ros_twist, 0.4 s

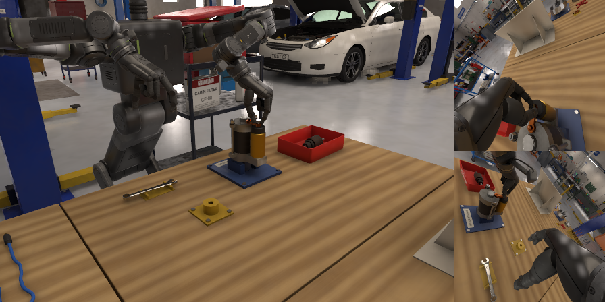R 403 -246 1082, 0 0 -100, 86 50 0, 92, tips 15 -7 124, 24 100 125, 6 100 125, -10 40 66, -22 39 59. L 531 40 1000, 1 -1 -100, -92 -40 -1, 1, tips 18 -35 124, 16 -58 125, 7 -44 67, -9 -40 59, -21 -39 54. Base. Camera 1147 -740 1312, -64 66 -39, 72 69 -2

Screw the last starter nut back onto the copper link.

right_twist: {linear: {x: 0.001, y: -0.001, z: -0.001}, angular: {x: 0.00, y: 0.00, z: 0.00}}
right_gripper: {position: 0.092}
right_thumb: {thumb_x: 0.000, thumb_y: 0.000, thumb_z: 0.000}
right_index: {index_x: 0.000, index_y: 0.000, index_z: 0.000}
right_middle: {middle_x: 0.000, middle_y: 0.000, middle_z: 0.000}
right_ring: {ring_x: 0.000, ring_y: 0.000, ring_z: 0.000}
right_little: {little_x: 0.000, little_y: 0.000, little_z: 0.000}
left_twist: {linear: {x: -0.002, y: -0.001, z: -0.001}, angular: {x: 0.00, y: 0.01, z: -1.90}}
left_gripper: {position: 0.000}
left_thumb: {thumb_x: -0.005, thumb_y: 0.003, thumb_z: 0.001}
left_index: {index_x: 0.000, index_y: 0.003, index_z: -0.001}
left_middle: {middle_x: 0.000, middle_y: 0.000, middle_z: -0.007}
left_ring: {ring_x: 0.000, ring_y: -0.002, ring_z: -0.003}
left_little: {little_x: -0.001, little_y: -0.004, little_z: -0.005}
cmd_vel: {linear: {x: 0.000, y: 0.000}, angular: {z: 0.000}}
